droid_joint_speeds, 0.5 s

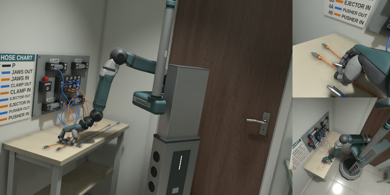R joints -75 69 103 -40 38, 173 566 -1, -29 36 -89, 69 72 7, 4, tips 18 30 105, 19 55 109, 6 44 74. Torso joints 746. Base. Camera -1302 1143 602, 80 -58 -18, -56 -81 15

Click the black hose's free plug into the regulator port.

[0.00, 0.00, 0.00, 0.00, 0.00, 1.00, 0.003, 0.032, -0.014, 0.005, -0.025, -0.019, 0.001, 0.000, -0.010, 0.000, 0.000, 0.000, 0.000]
